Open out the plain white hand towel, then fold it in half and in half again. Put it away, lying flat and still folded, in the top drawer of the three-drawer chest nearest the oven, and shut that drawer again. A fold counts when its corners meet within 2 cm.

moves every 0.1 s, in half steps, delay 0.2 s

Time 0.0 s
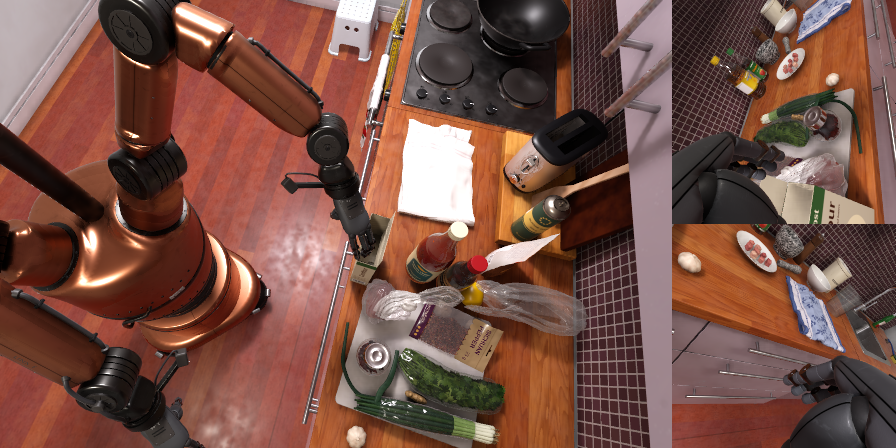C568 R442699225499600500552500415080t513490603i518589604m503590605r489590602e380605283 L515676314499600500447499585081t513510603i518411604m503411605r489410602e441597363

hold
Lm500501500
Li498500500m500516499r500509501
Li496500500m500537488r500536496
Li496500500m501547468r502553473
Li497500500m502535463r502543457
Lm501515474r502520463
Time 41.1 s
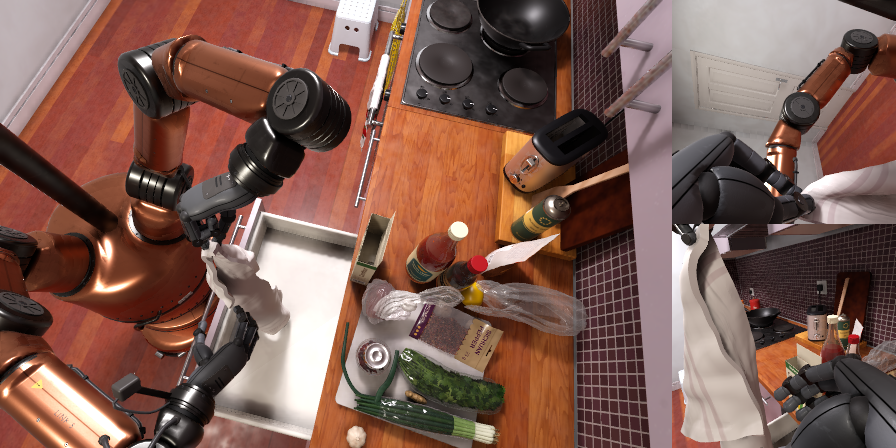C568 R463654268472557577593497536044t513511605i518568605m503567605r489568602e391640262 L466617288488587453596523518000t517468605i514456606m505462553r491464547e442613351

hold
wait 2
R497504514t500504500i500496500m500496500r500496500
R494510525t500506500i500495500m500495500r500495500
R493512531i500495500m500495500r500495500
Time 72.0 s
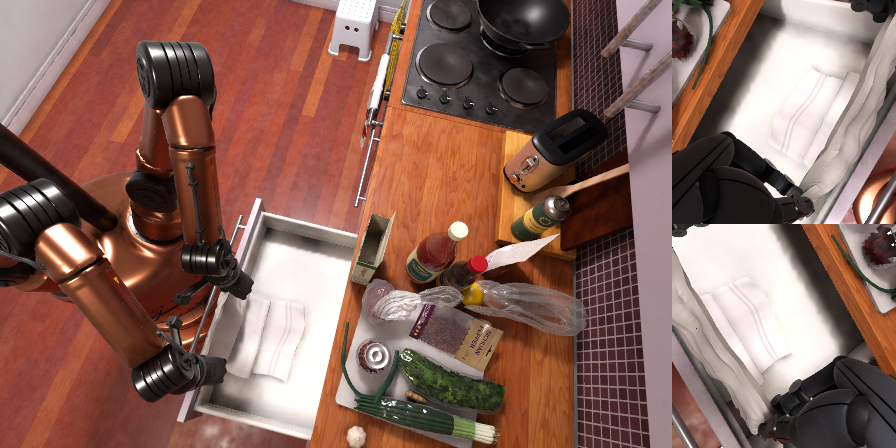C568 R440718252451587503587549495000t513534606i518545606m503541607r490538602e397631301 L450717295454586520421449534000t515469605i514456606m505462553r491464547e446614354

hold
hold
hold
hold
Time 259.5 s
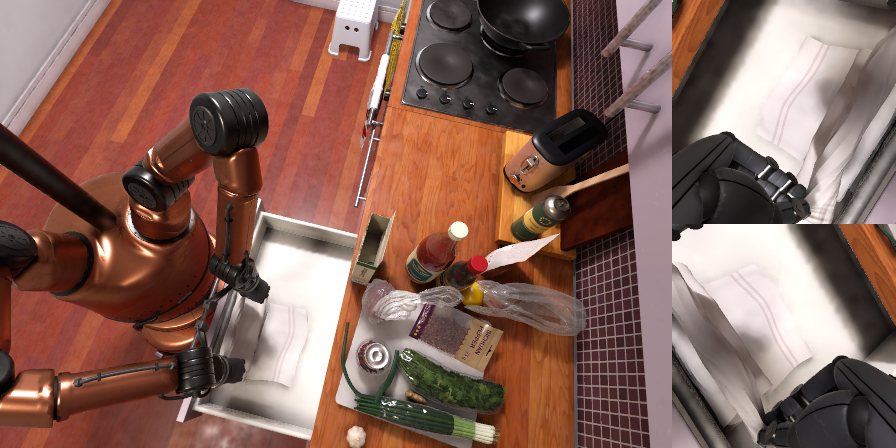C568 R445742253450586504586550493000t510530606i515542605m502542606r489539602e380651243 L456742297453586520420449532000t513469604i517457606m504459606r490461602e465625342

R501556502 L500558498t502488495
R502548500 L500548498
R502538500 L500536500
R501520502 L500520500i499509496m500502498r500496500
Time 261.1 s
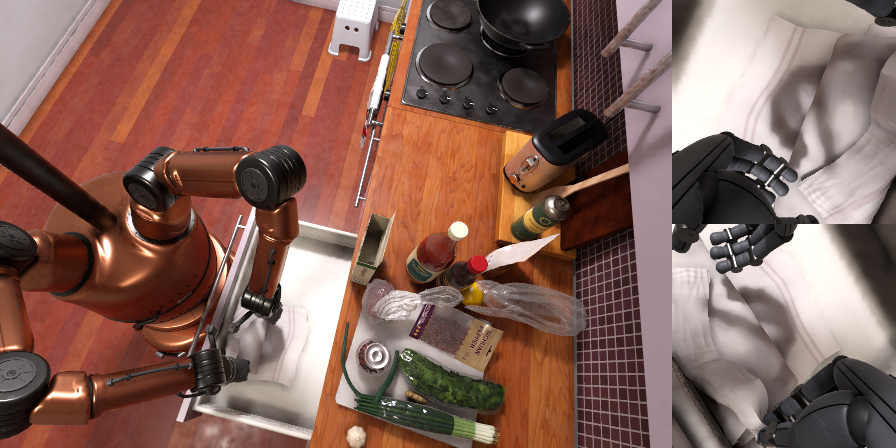C568 R445758253449586504586551493000t510530606i515542605m502542606r489539602e386660242 L462761289443577529431436535031t512483604i518439606m503440605r490439602e480645329

L500524498
L500518498
L500510500
hold
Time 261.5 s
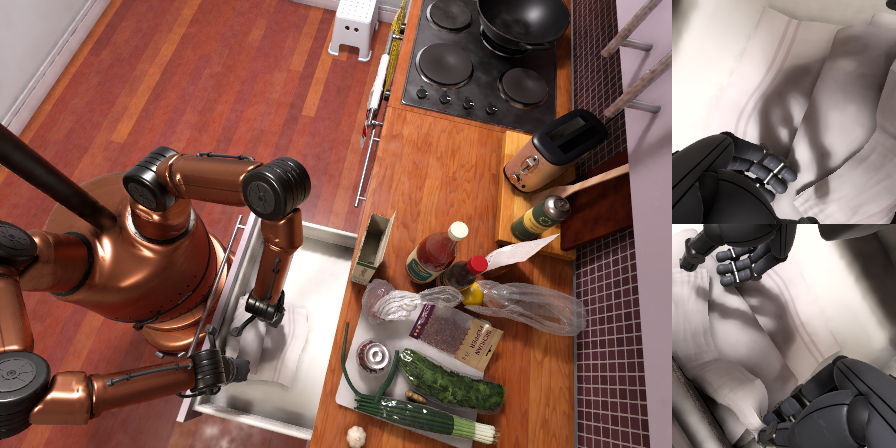C568 R445758253449586504586551493000t510530606i515542605m502542606r489539602e386660242 L462767288443576530432436535032t512483604i518439605m503439605r489438602e482650326

L498500501
hold
hold
hold
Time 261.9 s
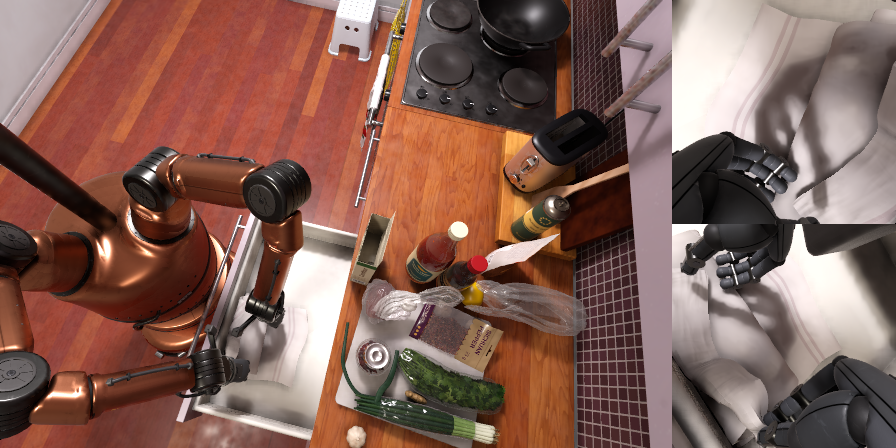C568 R445758253449586504586551493000t510530606i515542605m502542606r489539602e386660242 L462768288443577530432436535032t512483604i518439605m503439605r489438602e482651325

L496504501
L491506504
L488506506
L488504506
L487502505
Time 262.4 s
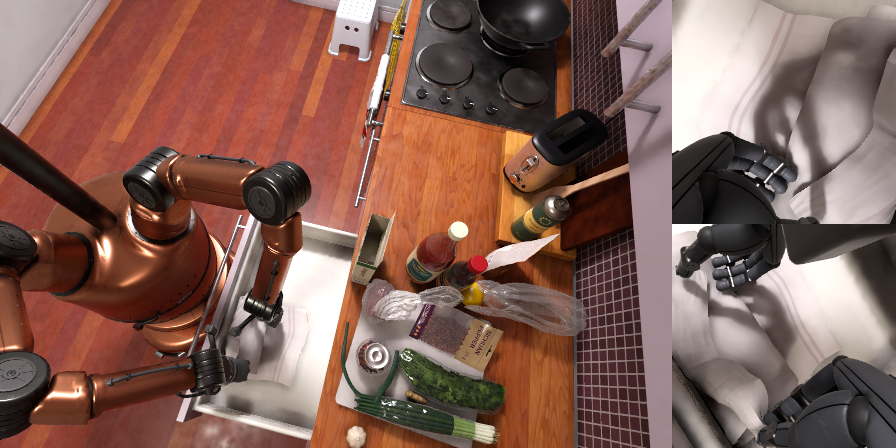C568 R445758253449586504586551493000t510530606i515542605m502542606r489539602e386660242 L461769288443577530432436535032t512483604i518439605m503439605r489438602e482652324

L484500507
L486500507
L487500505
L491500504i500499500
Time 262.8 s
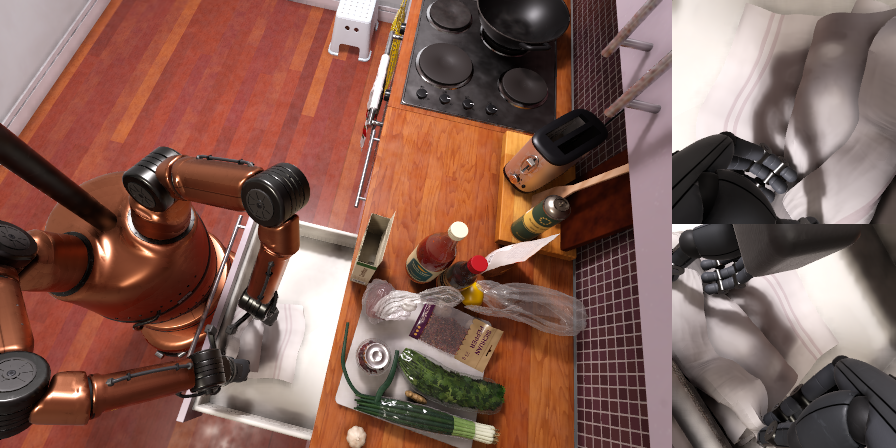C568 R445758253449586504586551493000t510530606i515542605m502542606r489539602e386660242 L458769290443577530432436535032t512483604i518439605m503439605r489438602e482651323

hold
Li499500500
hold
Lt500495500i500505500m500505500r500505500
L498496500i500506500
L498494500t500495500i500506500m500505500
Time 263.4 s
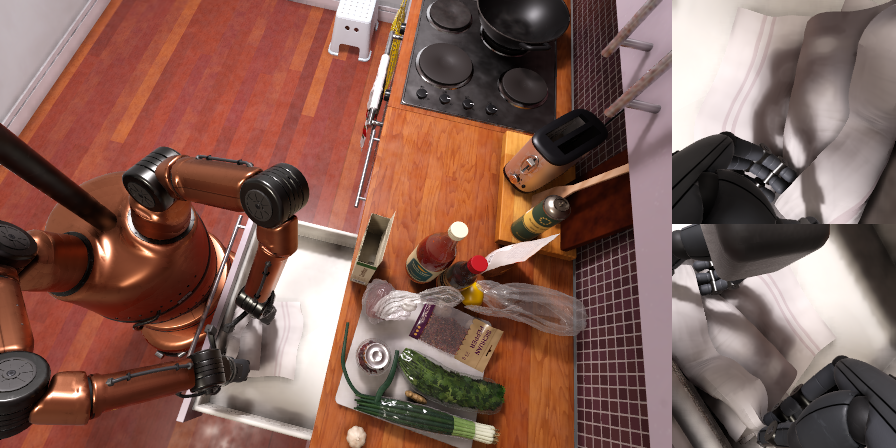C568 R445758253449586504586551493000t510530606i515542605m502542606r489539602e386660242 L456769290443577530432436535032t512483604i517438605m503439605r489438602e481651323

Lt500496500i500506500m500505500r500505500
L498498501t500496500i500506500m500505500
Lt500496500i500506500m500505500r500505500
Lt500496500i500507500m500506500r500505500
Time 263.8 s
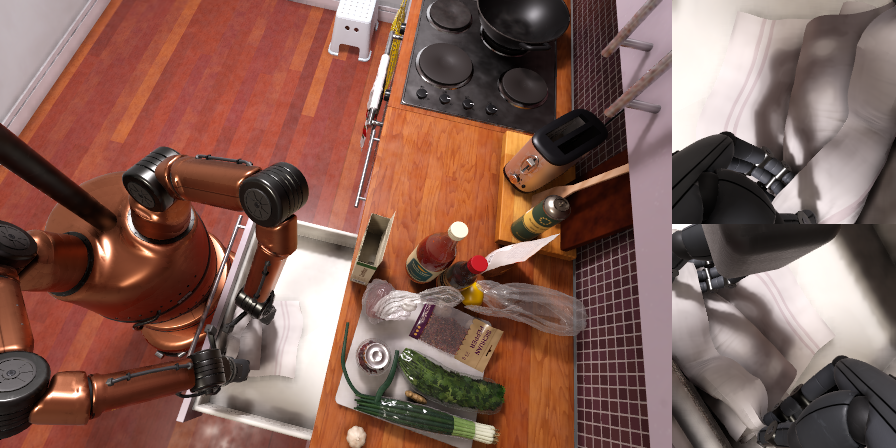C568 R445758253449586504586551493000t510530606i515542605m502542606r489539602e386660242 L456768290443577530432436535019t512477604i517446606m503445605r489445602e481650323

Lt500496500i500507500m500506500r500505500
Lt500495500i500507500m500506500r500505500
Lt500495500i500508499m500506500r500505500
Lt500495500i500508498m500506500r500505500
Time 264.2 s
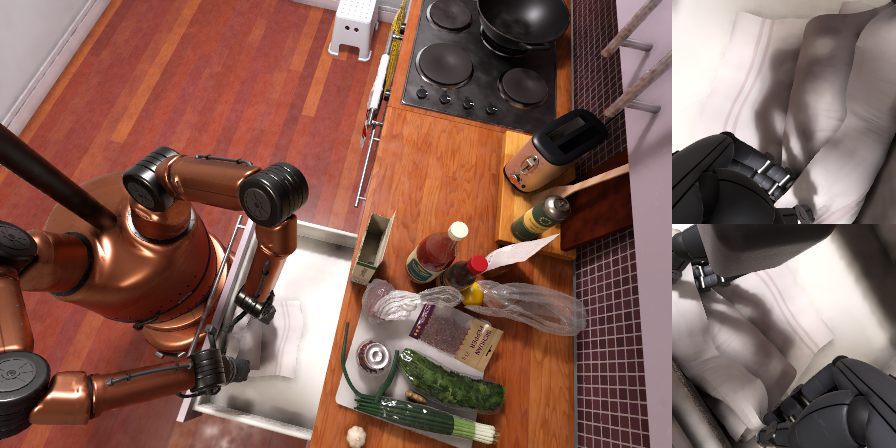C568 R445758253449586504586551493000t510530606i515542605m502542606r489539602e386660242 L456768290443577530432436535008t513473605i517453606m503452606r489451602e481650323

Lt500495500m500506499r500505500
Lt500493499m500506499r500505500
Lm500503499r500506500
Lt501485495i499509496m501505497
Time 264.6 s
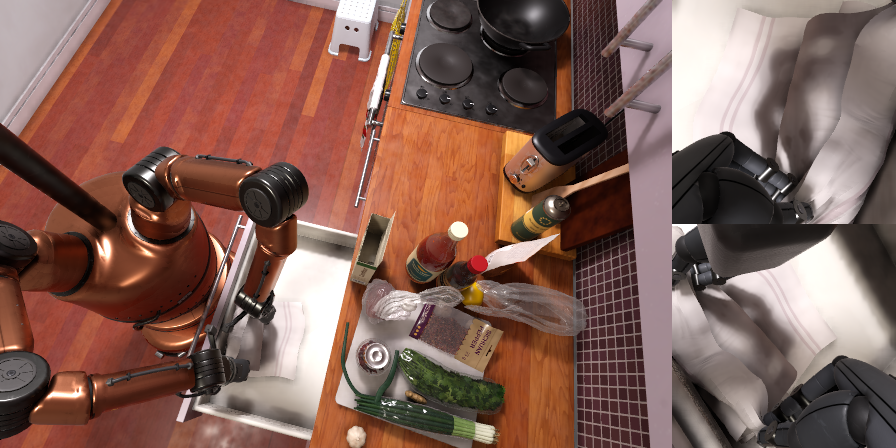C568 R445758253449586504586551493000t510530606i515542605m502542606r489539602e386660242 L456768290443577530432436535001t512471606i518458606m503458606r489457602e481650323

Lt502477491i498514494m501507496
Lt502476490i498515493
hold
Lm501507496
hold
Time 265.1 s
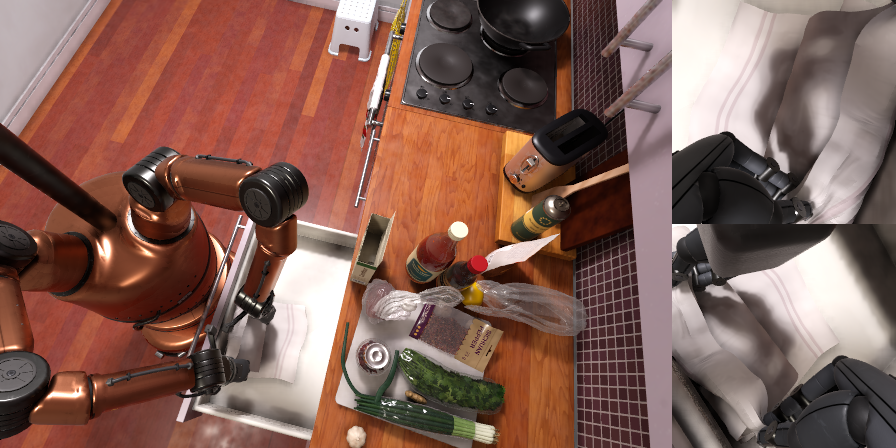C568 R445758253449586504586551493000t510530606i515542605m502542606r489539602e386660242 L456768290443577530432436535000t513470605i519458606m503459606r489462602e481650323

hold
L501490502499498498500
L503480505497496495500
L503476507497496493500
L503476507497496493500
L503476505497496493500
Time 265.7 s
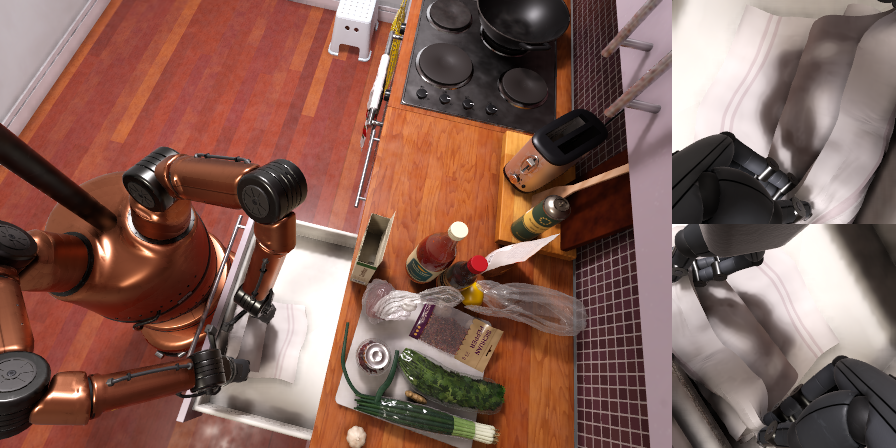C568 R445758253449586504586551493000t510530606i515542605m502542606r489539602e386660242 L456766291444578528430437535000t513469605i518457606m503459606r489462602e480648324

L503478505497496493500
hold
L500496502
hold
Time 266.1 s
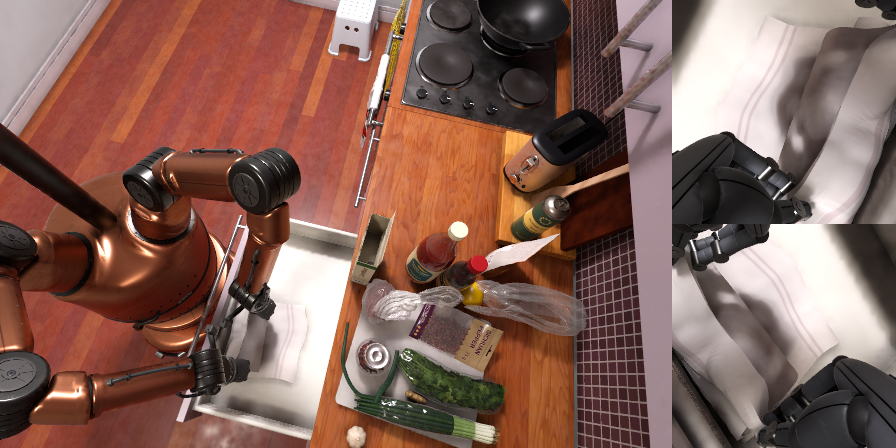C568 R445758253449586504586551493000t510530606i515542605m502542606r489539602e386660242 L457762292447581525426442534000t513469605i518457606m503459606r489462602e477642326

hold
R509502498499500496500 L508500502497500493500
R521506497500500492500 L517500506494498488500
R531508497499500487500 L527500508493498486500
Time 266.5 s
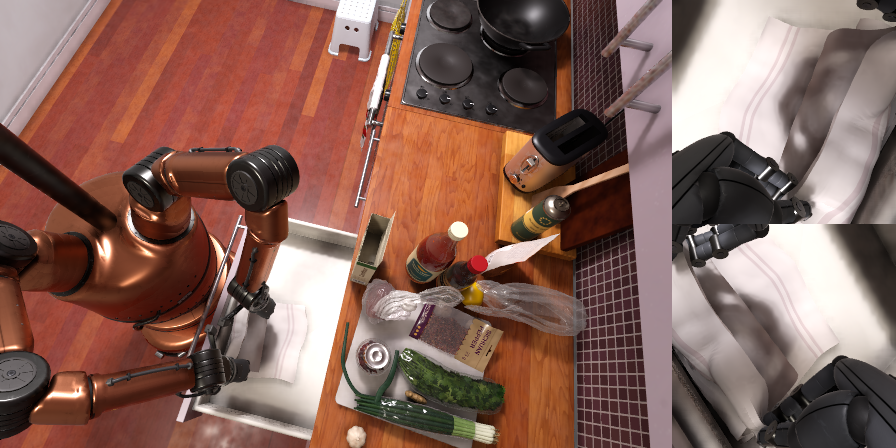C568 R445758253450586504586551493000t510530606i515542605m502542606r489539602e386660242 L457761292448582524425443534000t513469605i518457606m503459606r489462602e477642326

R538510496500500484500 L533502510492498482500
R542512495500500482500 L535504510492498480500
R540514495498500483500 L535506508492498480500
R543514493498500483500 L538510503490498479500
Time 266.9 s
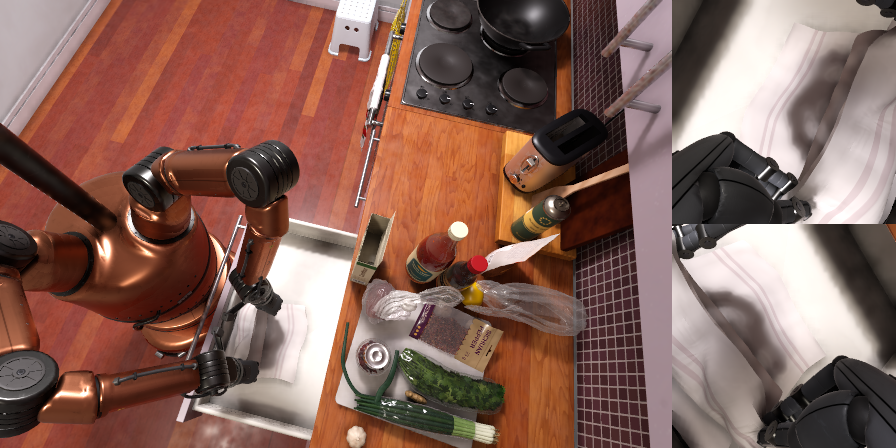C568 R452760252457590503590543493000t510530606i515542605m502542606r489539602e388662242 L463762293456588520420452535000t512469605i518457606m503459606r489462602e477641328

R543516493498500481500e510524500 L541512501490496479500
R543516493498500481500 L541514501492496482500
R543516493498500481500 L541516499492496482500
R541516493498500481500 L541518499492496480500
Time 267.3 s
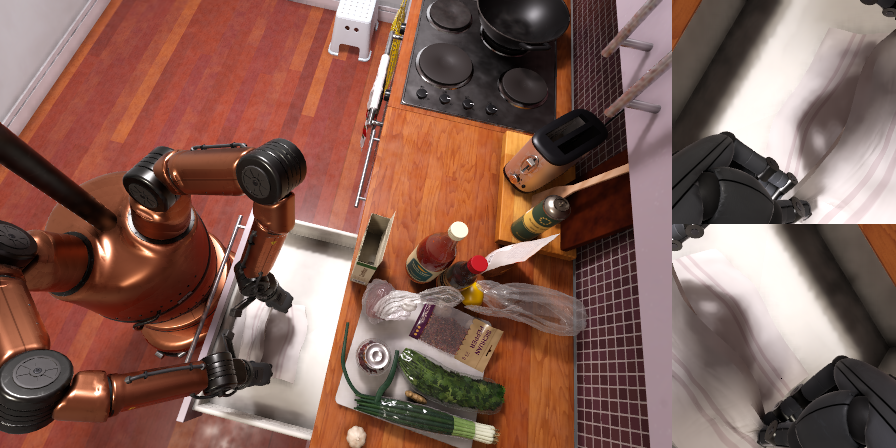C568 R463765251471596502595529493000t510530606i515542605m502542606r489539602e390667243 L473765294472595512412469536000t512469605i518457606m503459606r489462602e480644331

R539516492498500481500 L539518499494496482500
R539518492498500481500 L536518496493496484500
R537518492498500481500 L535520498493496484500
R535518492498500483500 L533520497493496484500
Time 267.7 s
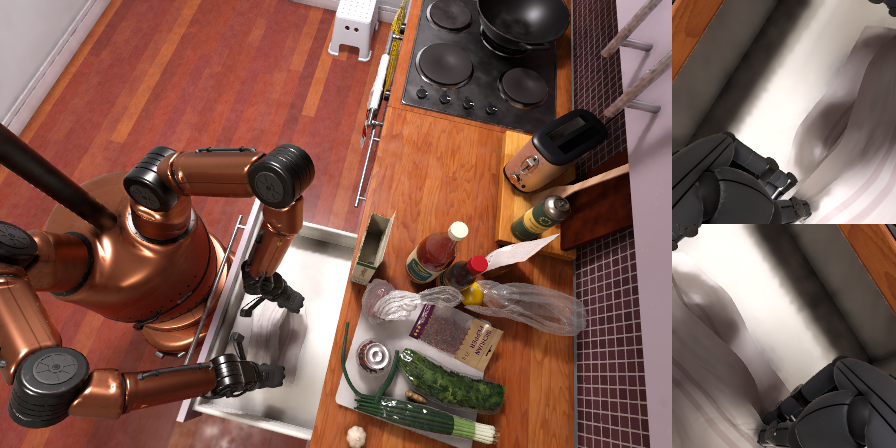C568 R472768249485599501599515493000t510530606i515542605m502542606r489539602e393671244 L482769293484599506408483535000t512469605i518457606m503459606r489462602e484651332

R528518492500502484500 L527520498495496485500
R520518494499502485500e511518507 L519516498495496485500
R511514496498500489500 L510510500497496487500
R505508497 L504504501497498493500
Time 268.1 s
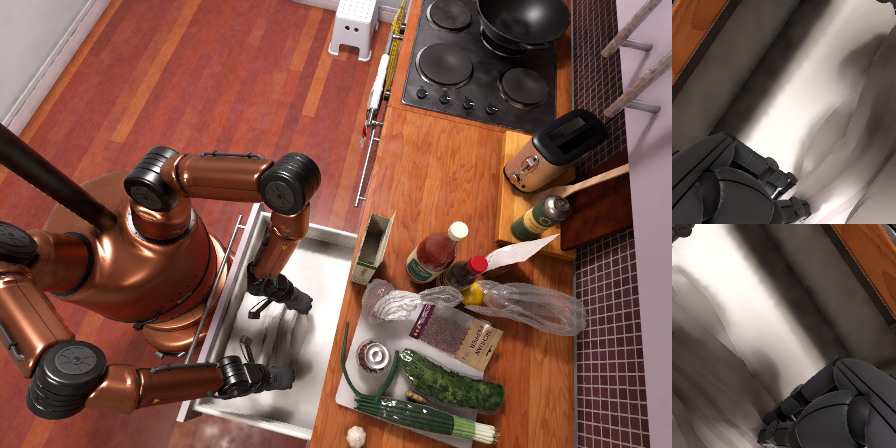C568 R479773248497600500600503492000t510530606i515542605m502542606r489539602e397676247 L489773292496600502406495532000t512469605i518457606m503459606r489462602e487658332

hold
L500500502
hold
L498500501500498500500
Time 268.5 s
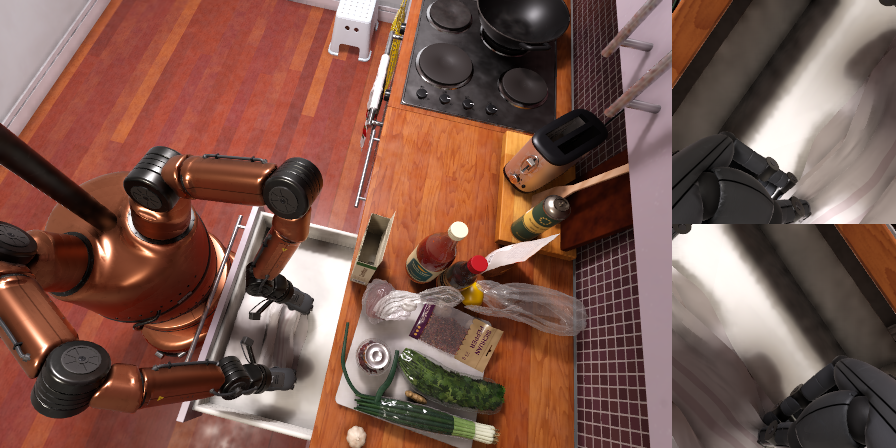C568 R481774247500600500600500492000t510530606i515542605m502542606r489539602e398678247 L490774292500600500405500531000t512468605i518457606m503459606r489462602e489661332

R497498495 L493500504500486500500
R494498492 L488500506500476500500
L491500504502482500500
R497500495
hold
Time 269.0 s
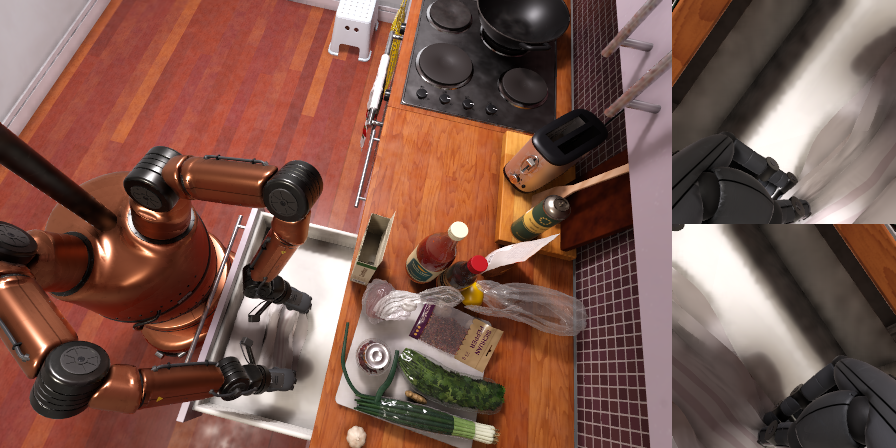C568 R480774247500600500600500492000t510530606i515542605m502542606r489539602e397677247 L489774292500600500403500522000t512468605i518457606m503459606r489462602e489662330

hold
Rt504521492i502490496m501495497r500502501 Lt502481492i499513495m500505497r500498500
Rt503507497i503501500m501505499r499511502 Lt501495497i500500499m500494499r500493500
Rt502490498i502517501m500517499r500518501 Lt500511500i499485501m500486500r499480501
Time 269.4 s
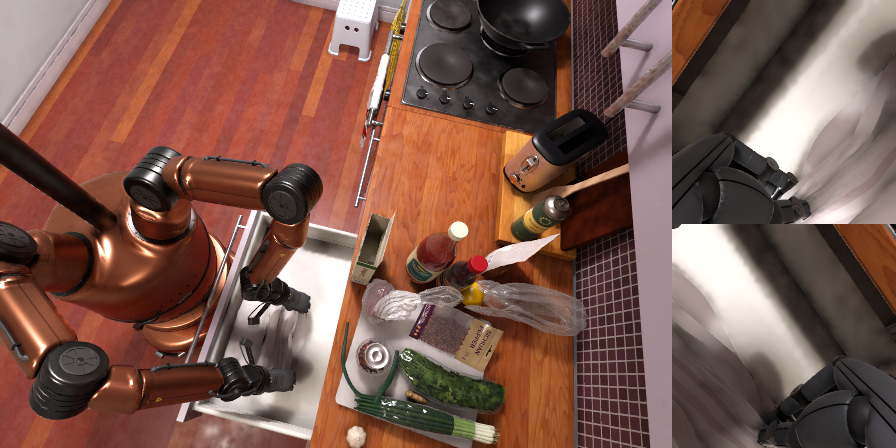C568 R480774247500600500600499492000t510530606i515542605m502542606r489539602e397677247 L488774293500600501402500519000t512468605i518457606m503459606r489462602e489663330

Rt501484499i501520501m500521501r499521500 Lt498516500i497481500m501482500r500480501
Rt500482499i500520499m501516499r501515499 L500498502t499517500i498480499m500486500r501486500
Rt500490500i500510499m501507499r501509499 L500498500t500510500i498489498m500489500r501491499
Rt500497500 Lt500504500i499496499m500494500
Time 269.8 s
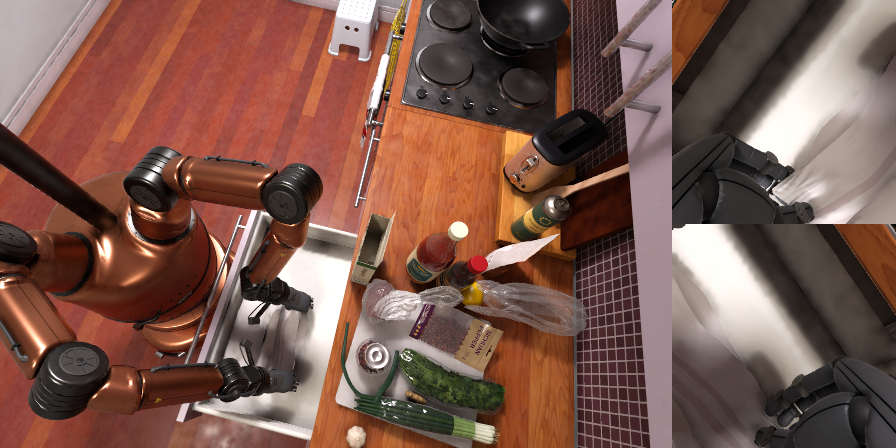C568 R480774246500600499600500492018t513524605i518554606m502556606r489555603e397677247 L489774293500600501402500519017t513476605i519447607m503447605r489445603e489663330

Lt500501500
Ri500499500
Lr500499500
hold
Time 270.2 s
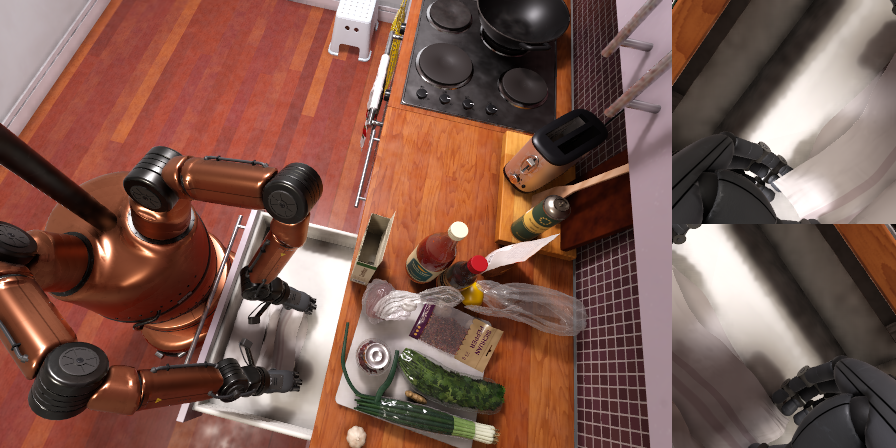C568 R480774246500600499600500492036t513515605i518564605m503563605r490564602e397677247 L489774293500600501402500520036t513485604i518436605m503436605r490436602e489663330

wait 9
R500492500 L500494500500502500500
R500482502500504500500 L500482498500506500500
R499474504500506500500 L500474498500508500500
R499472504500508500500 L499472498498510500500
R500478502 L499480498498508500500
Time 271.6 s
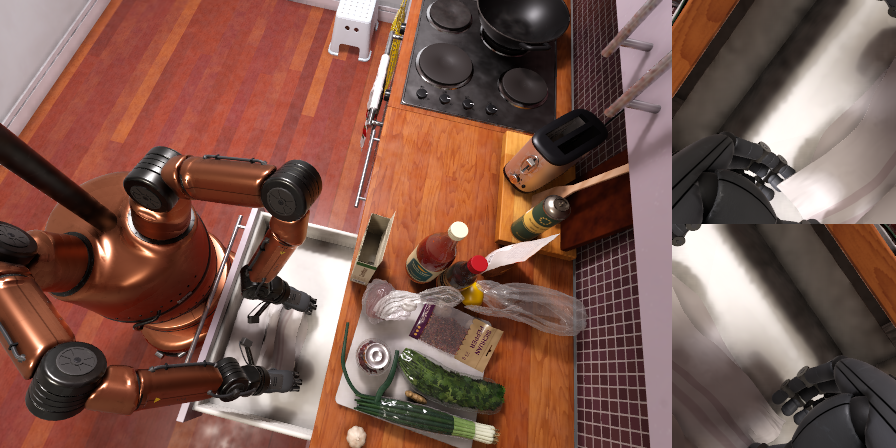C568 R480772246500600500600500491036t513515605i518563605m503563605r490564602e397676247 L489773293500600501402499521037t513486604i518436605m503436605r490436602e488661330

L500490500
hold
hold
hold
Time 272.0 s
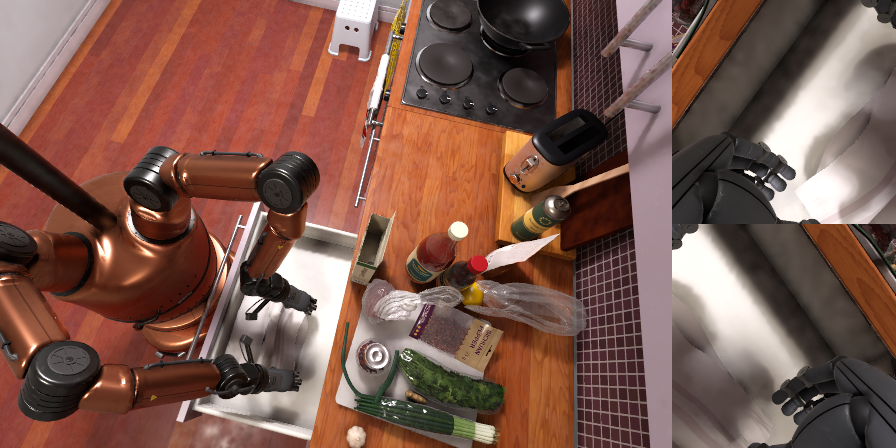C568 R480768247500600500599500488036t513515605i518563605m503563605r490564602e396673247 L489768292500600500404500527037t513486604i518436605m503436605r490436602e487656332

R497508503500502500500t500504500i500498500r500499500 L498508500t500496500i500501500m500501500r500501500
R494520507500504500500t501509499i500495500m500498500 L497518497t501490499i500505500m500503500
R496524507500506500500t500504499i500498499m500499500 L497522497t500496500i500502500m500502500
R496522507t500498500i500501500r500499500 L497520497t500502500r500501500
R497518503500502500500 L496518499i500498500m500499500
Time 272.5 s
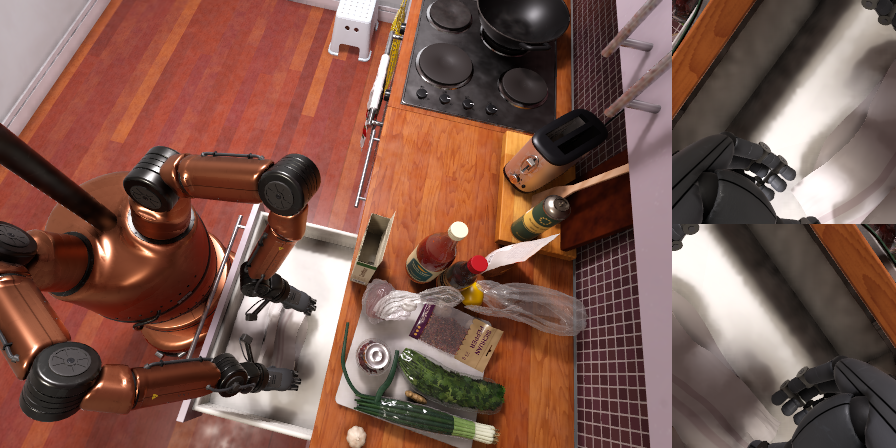C568 R480770247500600499599500487033t513517605i518562605m503563605r490564602e396674246 L488770292500600500404500526034t513484604i518437605m503437605r490436602e488659332

R499516504 L498518500i500499500
R500516502 L500516500
R500514500 L500514500
L500510502
